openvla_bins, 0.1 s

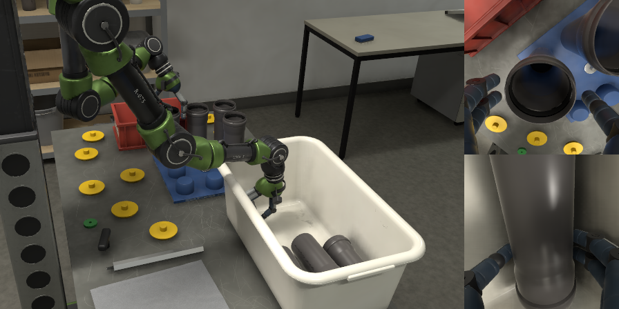R 56 190 1625, -52 80 31, -80 -31 -52, 67, tips 0 -41 145, 12 43 147, -12 43 147. L -229 -154 1884, -5 86 51, 93 22 -29, 100, tips 0 59 145, 12 -58 147, -12 -57 147. Base. Camera 1038, 4 -86 -50

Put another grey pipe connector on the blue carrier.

128 128 128 128 128 128 106 128 128 128 128 128 128 128 128 128 128 122 125 128 128 128 208 128 128 128 128 128 128 128 128 128 128 128 128
